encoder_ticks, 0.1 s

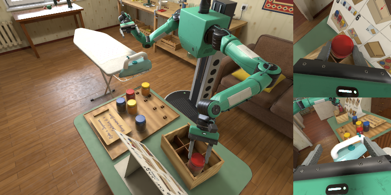R joints 40 29 -7 108 -75 87 -30, 558 -157 325, 4 96 -28, 99 -7 -10, 110. L joints 78 83 -82 77 -124 58 56, 597 808 166, 43 51 -75, 77 -64 0, 55. Torso joints 584. Base. Camera 916 1042 803, -28 -69 -67, -93 38 -1
2505,2383,1964,3273,1194,3033,1708,110,2936,2989,1113,2926,642,2708,2680,55,584,0,0,2048

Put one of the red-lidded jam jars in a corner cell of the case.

2504,2383,1964,3273,1194,3033,1708,110,2907,2985,1103,2922,631,2674,2707,44,585,0,0,2048
